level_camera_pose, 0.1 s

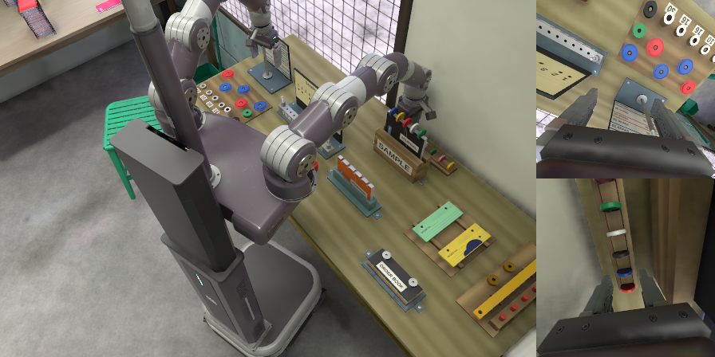R 351 1172 1025, 3 100 2, -81 4 -59, 47. L -121 1051 1287, 0 100 0, -80 0 61, 94. Base. Camera 1239, -9 81 58, 99 11 0
R588793506503600502419504441047 L470763572500600500420500561094 B500500500

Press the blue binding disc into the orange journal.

R588799507503600502419504441047
